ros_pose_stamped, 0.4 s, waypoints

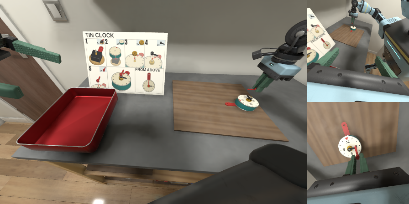R 423 -577 959, 0 -1 -100, 91 -42 0, 12. L 452 135 1142, -17 -90 -41, -98 19 -2, 110. Base. Camera 214 -24 1237, 67 -21 -71, -30 -95 0
right_pose: {position: {x: 0.4231, y: -0.5767, z: 0.9592}, orientation: {x: 0.841, y: 0.540, z: -0.003, w: 0.002}}
right_gripper: {position: 0.0120}
left_pose: {position: {x: 0.4520, y: 0.1349, z: 1.1417}, orientation: {x: 0.529, y: -0.651, z: 0.351, w: 0.416}}
left_gripper: {position: 0.1100}
base: {forward: 0.0000, left: 0.0000, turn_left: 0.000}

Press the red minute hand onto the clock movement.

right_pose: {position: {x: 0.4087, y: -0.5519, z: 0.9590}, orientation: {x: 0.831, y: 0.556, z: -0.005, w: -0.003}}
right_gripper: {position: 0.0000}
left_pose: {position: {x: 0.4523, y: 0.1346, z: 1.1416}, orientation: {x: 0.530, y: -0.651, z: 0.351, w: 0.415}}
